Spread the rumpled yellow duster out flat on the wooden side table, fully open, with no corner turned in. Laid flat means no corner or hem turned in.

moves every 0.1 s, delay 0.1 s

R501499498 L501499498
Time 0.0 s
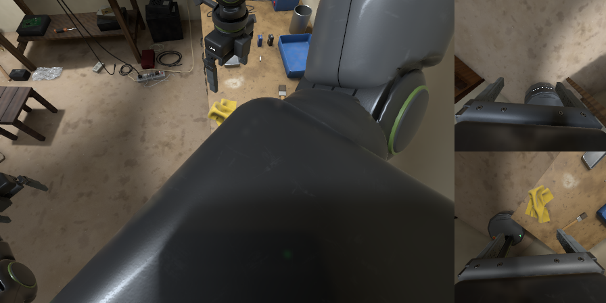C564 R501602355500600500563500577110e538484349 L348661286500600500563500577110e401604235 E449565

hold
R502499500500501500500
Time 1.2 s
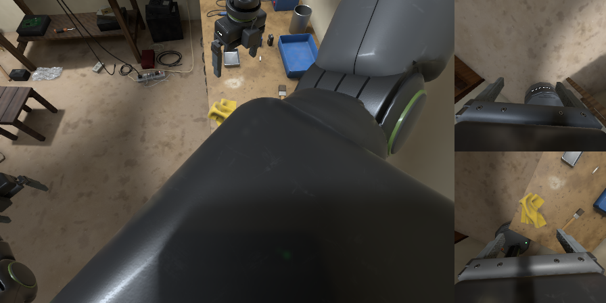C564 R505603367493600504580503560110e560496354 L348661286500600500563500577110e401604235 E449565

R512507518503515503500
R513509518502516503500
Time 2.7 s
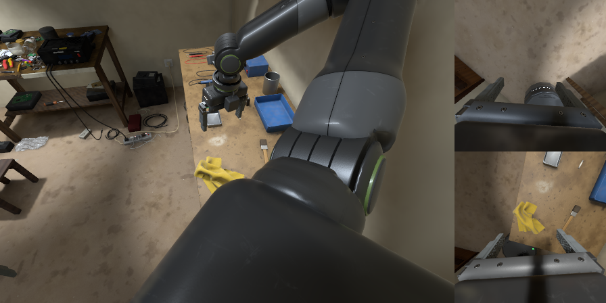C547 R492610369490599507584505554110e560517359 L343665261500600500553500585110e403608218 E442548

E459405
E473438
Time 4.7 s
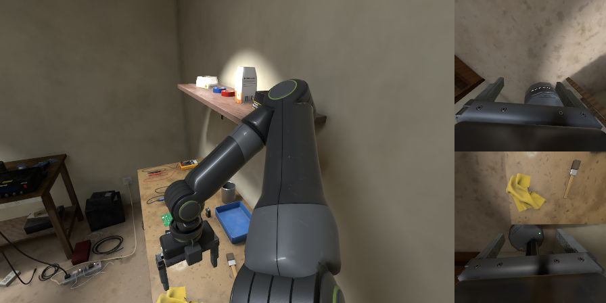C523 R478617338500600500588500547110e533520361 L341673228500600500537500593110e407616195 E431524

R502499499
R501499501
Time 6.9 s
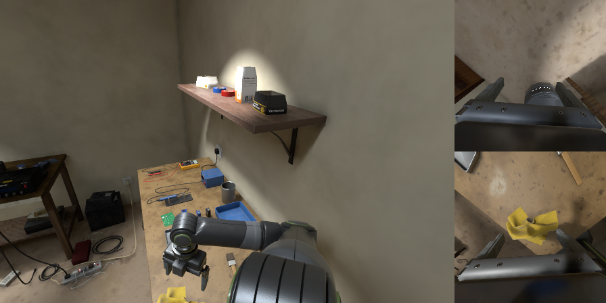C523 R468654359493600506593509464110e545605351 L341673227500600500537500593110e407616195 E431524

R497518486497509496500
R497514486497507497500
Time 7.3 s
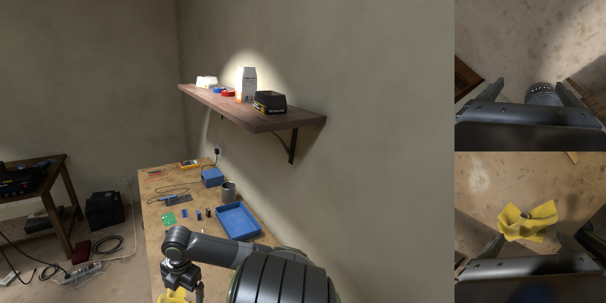C523 R467662353499600501588501452110e539618343 L341673228500600500537500593110e407616195 E431524

R500503495499502499500
hold
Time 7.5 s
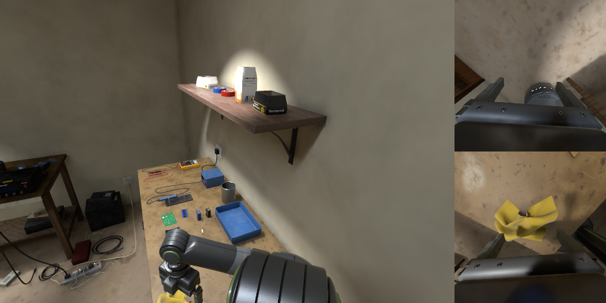C523 R466663352500600500587500450110e538621341 L341673228500600500537500593110e407616196 E431524

R500499499
hold
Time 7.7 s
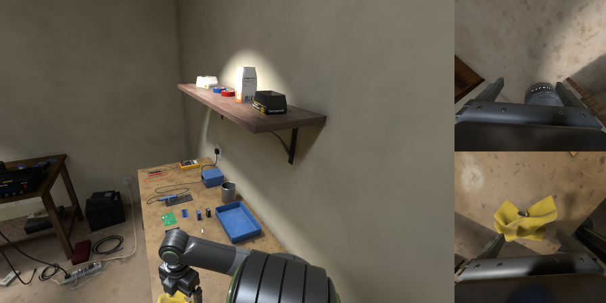C523 R466663352500600500586500450110e537621340 L341673228500600500537500593110e407616196 E431524

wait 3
R501498498
hold
hold
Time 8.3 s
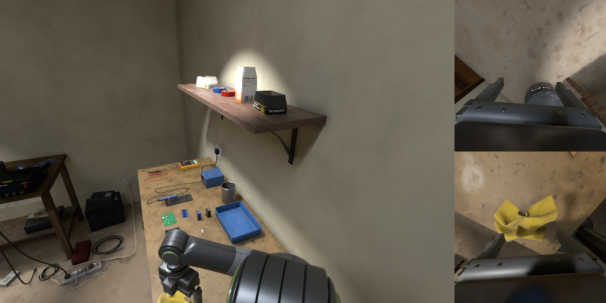C523 R466663352500600500587500450110e537621340 L341673228500600500537500593110e407616196 E431524

hold
E506508
E520531
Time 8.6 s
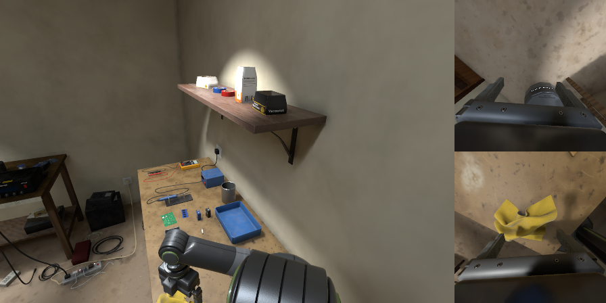C523 R466663351500600500587500450110e537621340 L341673228500600500537500593110e407616196 E431524

E538560
E550579
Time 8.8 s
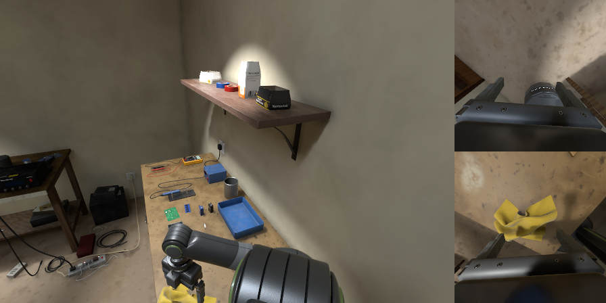C526 R470662353500600500585500447110e540620339 L341672232500600500539500592110e406615198 E433526

E549578
E535556
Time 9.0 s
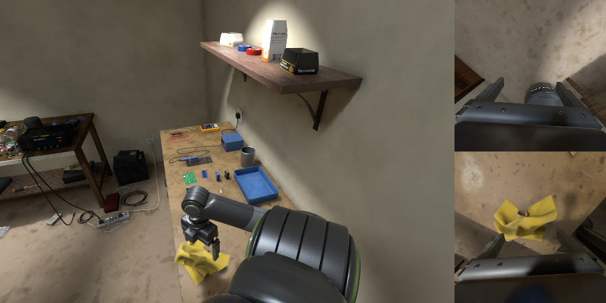C535 R483659357500600500579500439110e552617336 L342669250500600500549500587110e403612210 E439536

hold
hold
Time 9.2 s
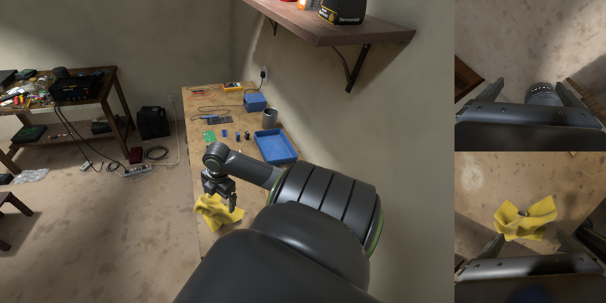C544 R495656360500600500573500432110e562614333 L345666267500600500557500582110e402609221 E444545

hold
hold
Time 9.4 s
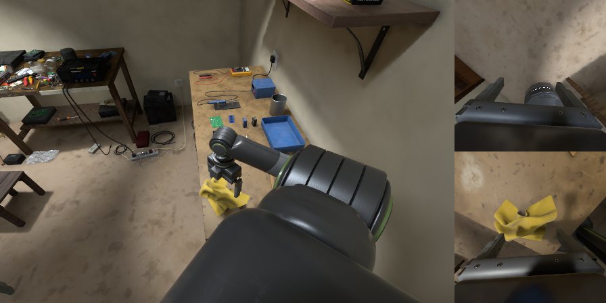C546 R498655360500600500571500430110e564613332 L346665271500600500559500581110e402608224 E445547

hold
hold
R506505511500501501460
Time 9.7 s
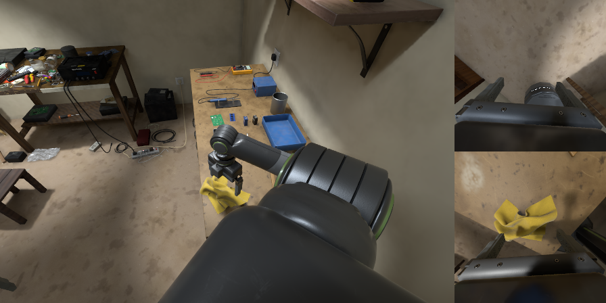C546 R498655360500600500571500430110e564613332 L346665272500600500559500581110e402608224 E446547

R510512523500501501460
R511518524500500500460
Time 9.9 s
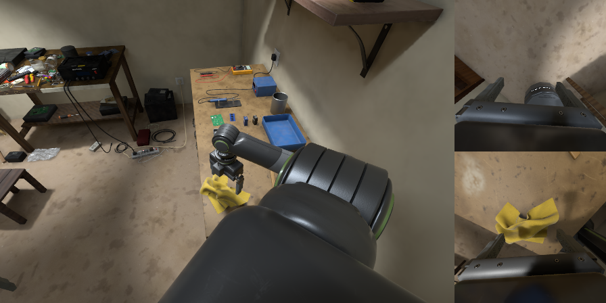C546 R500657364500600500571500429110e565612333 L346665272500600500559500581110e402608224 E446547

R509522520
R505521511
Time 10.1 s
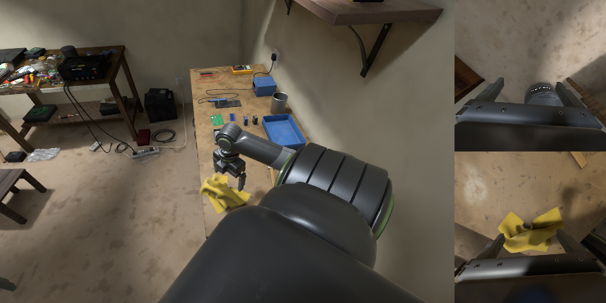C546 R502662369500600499571500429105e566611334 L346665272500600500559500581110e401608224 E446547

R502519502501500500460
R500519498
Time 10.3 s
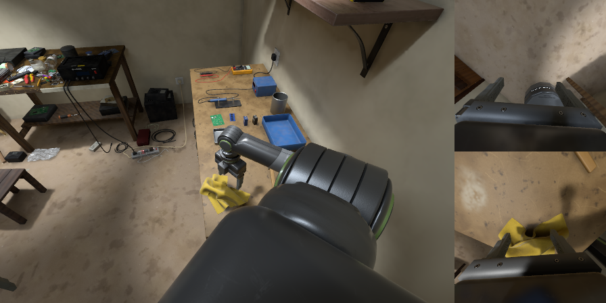C546 R503667371500600499571500429076e565612333 L346665272500600500559500581110e402608224 E446547

R500518498
R500515499
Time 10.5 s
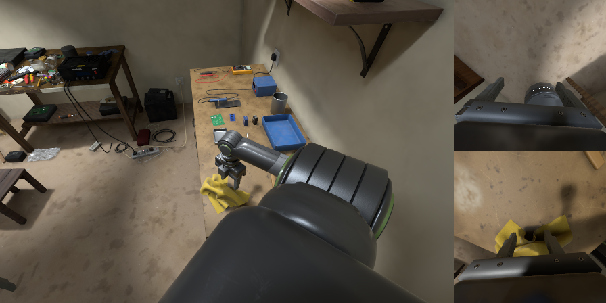C546 R503671371500600500571500429057e564614331 L346665272500600500559500581110e402608224 E446547

R500512499
R500508499
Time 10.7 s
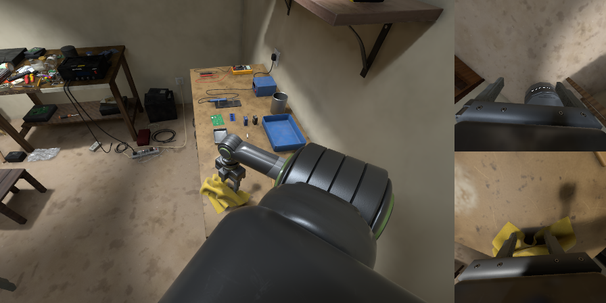C546 R503675371500600500571500429057e563616329 L346665272500600500559500581110e402608224 E446547

R502504501500500500518
R508501509500497500500
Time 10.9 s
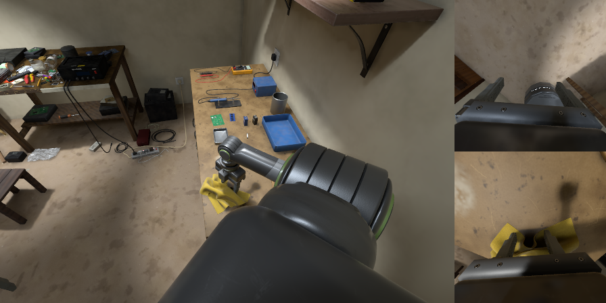C546 R503676371500600500571500429057e562617328 L346665272500600500559500581110e402608224 E446547

R514501519501494500535
R518501524501493500500
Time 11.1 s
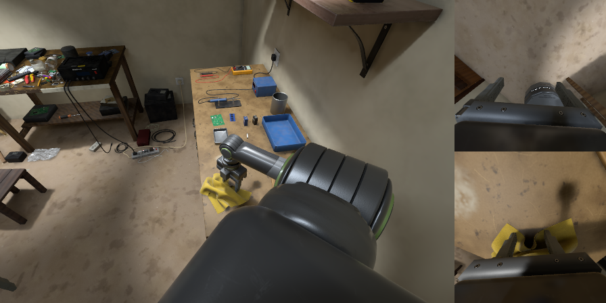C546 R505676375500600500573500432061e563616330 L346665272500600500559500581110e402608225 E446547

R518501525500492500540
R516501525500492501527
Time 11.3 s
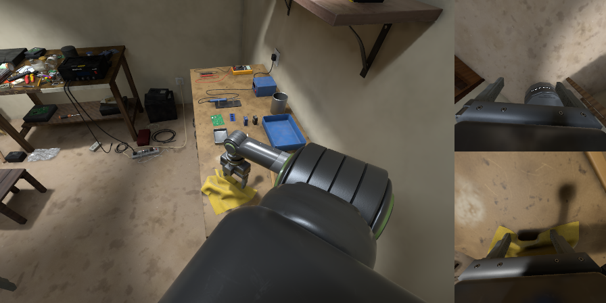C546 R508676380500600500577500436090e564613332 L346665272500600500559500581110e402608224 E446547

R513501525500492500500
R507501525502488499500
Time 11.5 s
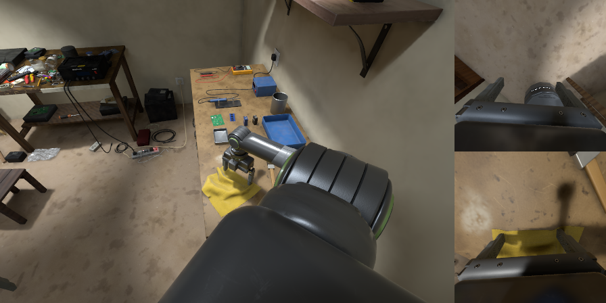C546 R512676385500600500580500441110e565610335 L346665272500600500559500581110e402608224 E446547

R502501526504483499500
R498501527504482499500
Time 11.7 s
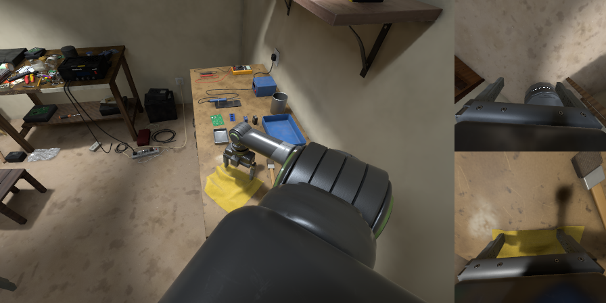C546 R512676391501600501586500449110e563609338 L346665272500600500559500581110e401608224 E446547

R494501528504482499500
R492501528505481499500
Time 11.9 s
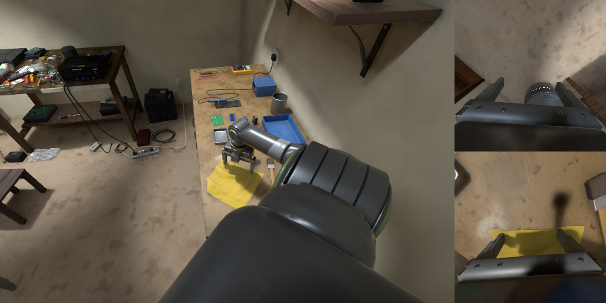C546 R512676397501600504592500461110e560609340 L346665272500600500559500581110e402608225 E446547

R491501526505481499500
R491501524505483500500
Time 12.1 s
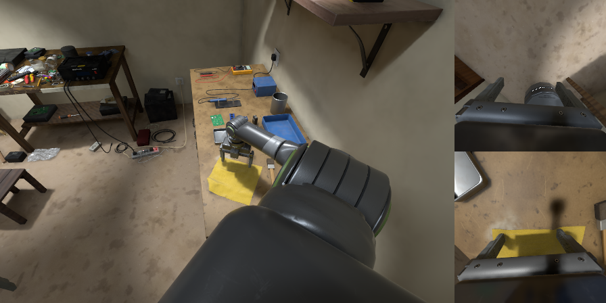C546 R510676403502600507597500475110e555609343 L346665272500600500559500581110e402608224 E446547

R492501521505484500500
R492501521506485500500
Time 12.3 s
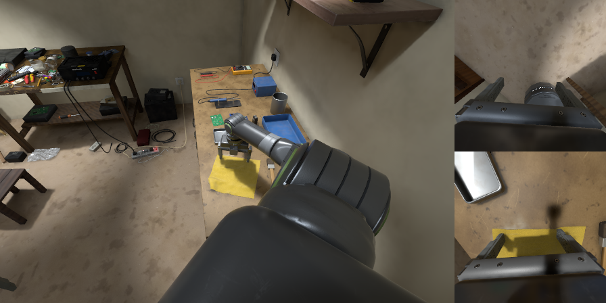C546 R508676409501599510599500487110e551608345 L346665272500600500559500581110e402608224 E446547

R491501520506485501500
R491501520505485501500
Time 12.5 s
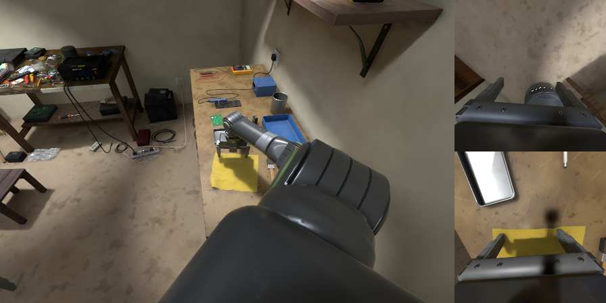C546 R506676413500599514600500499110e548608346 L346665272500600500559500581110e402608224 E446547

R491498519505486501500
R494485511503491501500
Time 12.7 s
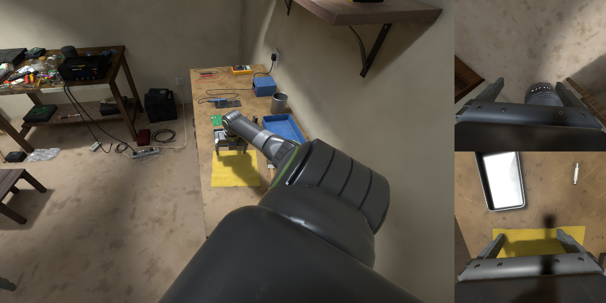C546 R504676418498599517600500510110e545608348 L346665272500600500559500581110e402608224 E446547

R499471501
R504464488
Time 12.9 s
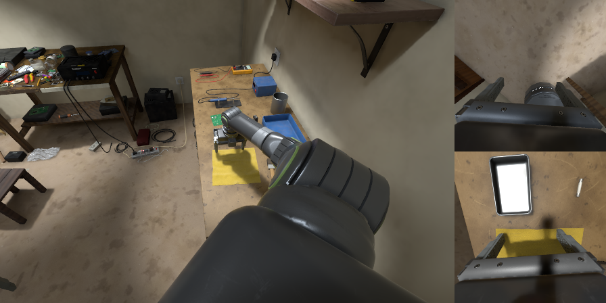C546 R503672419497598518599500515110e545606348 L346665271500600500559500581110e402608224 E446547

R506465477
R508468469
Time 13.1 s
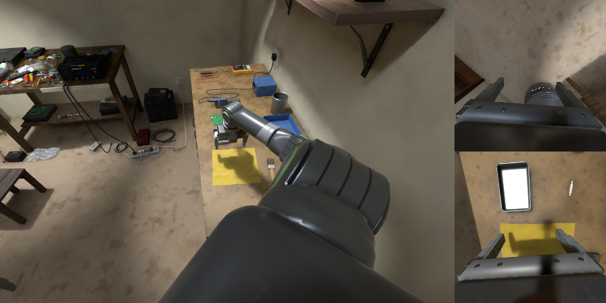C546 R504664416497598519599500515110e550604348 L346665271500600500559500581110e402608224 E446547

R509470464
R510471461499500500500
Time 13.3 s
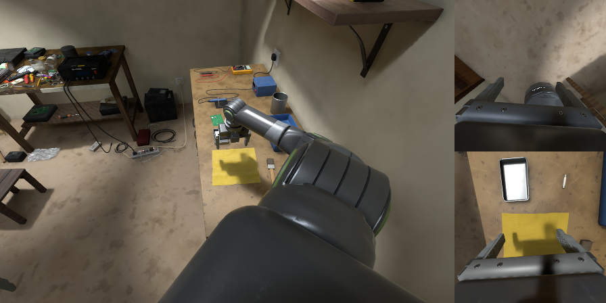C546 R506657409497598519599500515110e558601348 L346665271500600500559500581110e402608224 E446547

R510471460
R510471461499500500500
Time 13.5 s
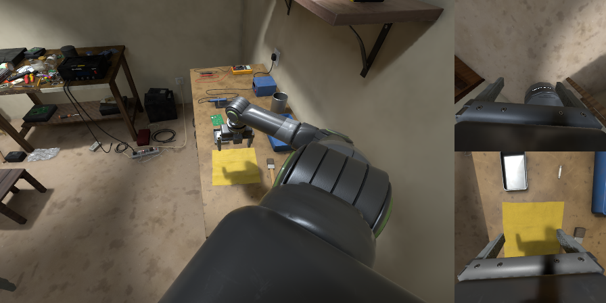C546 R508651401497598519599500515110e566597346 L346665272500600500559500581110e402608224 E446547

R510470461
R510470461
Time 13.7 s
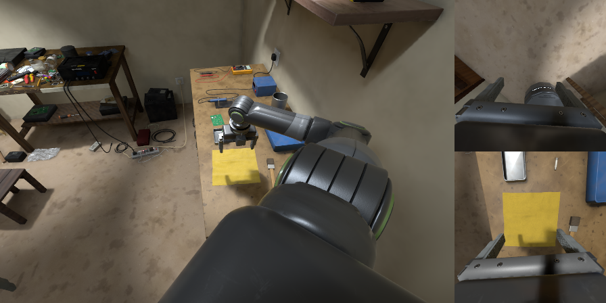C546 R510645392497598519599500516110e574590346 L346665272500600500559500581110e401608224 E446547

R510472464499500500500
R506483477
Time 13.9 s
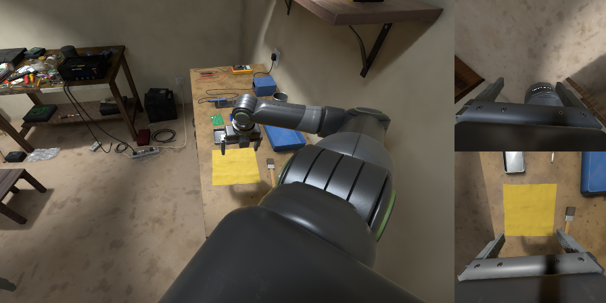C546 R512639384497598518599500516110e580580347 L346665272500600500559500581110e401608224 E446547

R502494491
hold
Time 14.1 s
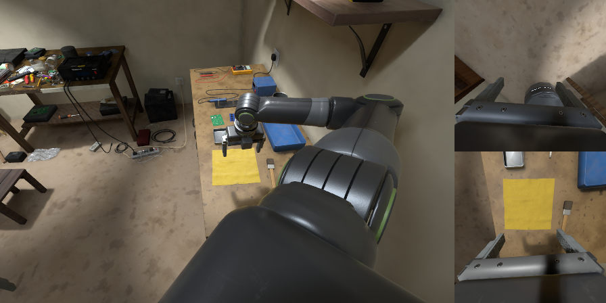C546 R512636380497598518599500516110e583572348 L345665272500600500559500581110e401608224 E446547

hold
hold
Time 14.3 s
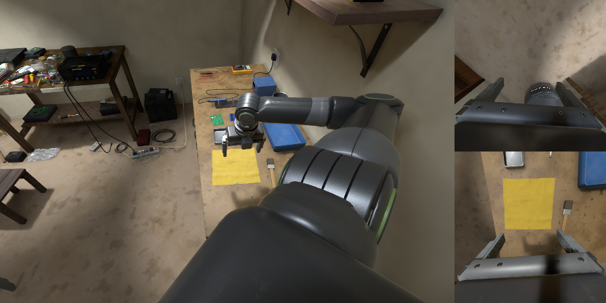C546 R513636380497598518599500516110e583572348 L346665272500600500559500581110e401608224 E446547

hold
hold
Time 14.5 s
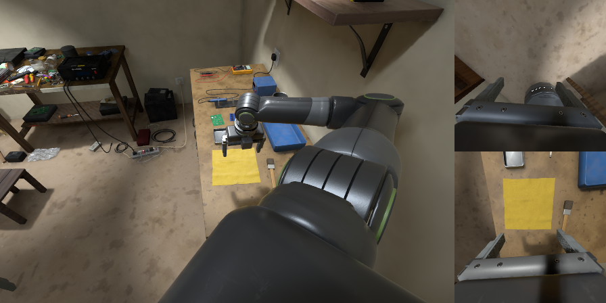C546 R513636380497598518599500516110e583571348 L346665272500600500559500581110e401608224 E446547

hold
hold
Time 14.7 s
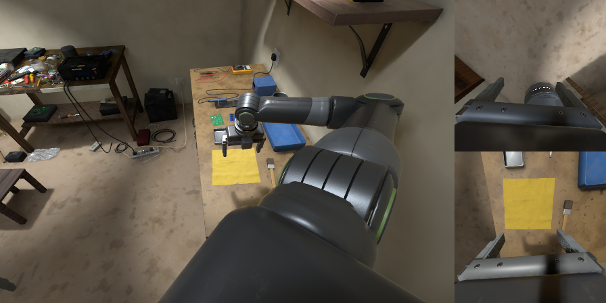C546 R513636380497598518599500516110e583571348 L346665272500600500559500581110e401608224 E446547

hold
hold
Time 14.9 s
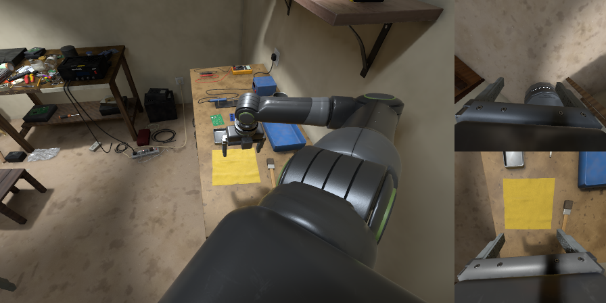C546 R513636380497598518599500516110e583571348 L346665272500600500559500581110e401608224 E446547

hold
hold
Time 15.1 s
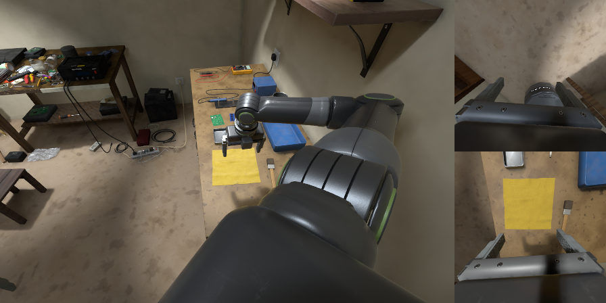C546 R513636380497598518599500516110e583571348 L346665272500600500559500581110e401608224 E446547

hold
hold
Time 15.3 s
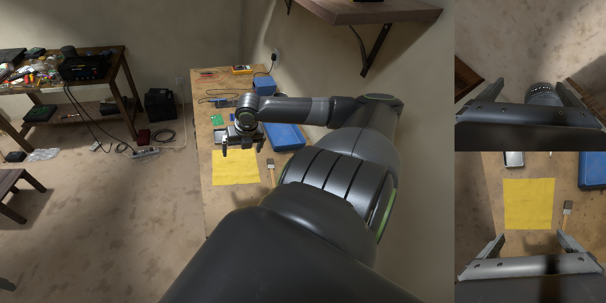C546 R513636380497598518599500516110e583571348 L346665272500600500559500581110e401608224 E446547

done
